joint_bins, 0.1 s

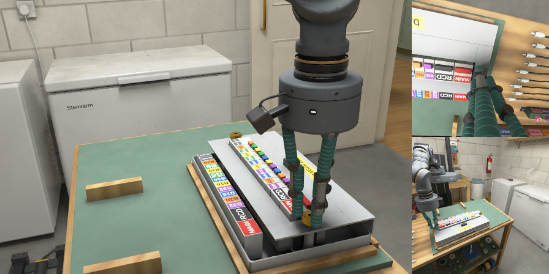R joints 20 -8 64 56 -19 69 -84, 689 -159 99, 0 0 -100, 80 -60 0, 22. Torso joints 873. Base. Camera 435 -584 428, 22 89 -40, 96 -26 -5

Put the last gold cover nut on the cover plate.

124 133 127 129 128 127 167 19 128 128 128 128
